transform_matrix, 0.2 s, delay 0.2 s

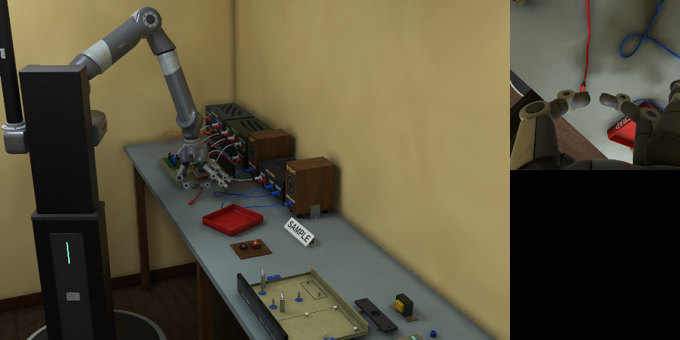R 219 -425 861, -9 -9 -99, -14 -98 10, 14, tips 0 -20 158, 30 124 157, 0 17 160, -30 122 159. Base. Camera -2178 -606 1860, 93 -2 -36, -2 -100 0
matrix: 0.986 -0.144 -0.089 0.219 -0.152 -0.985 -0.085 -0.425 -0.075 0.098 -0.992 0.861; gripper: 0.014; thumb: 0.000 -0.020 0.158; index: 0.030 0.124 0.157; middle: 0.000 0.017 0.160; ring: -0.030 0.122 0.159
base: 0.000 0.000 0.000

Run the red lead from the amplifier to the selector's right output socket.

matrix: 0.929 -0.357 -0.096 0.219 -0.363 -0.930 -0.053 -0.405 -0.071 0.084 -0.994 0.847; gripper: 0.015; index: 0.030 0.125 0.156; middle: 0.000 0.018 0.160; ring: -0.030 0.125 0.156
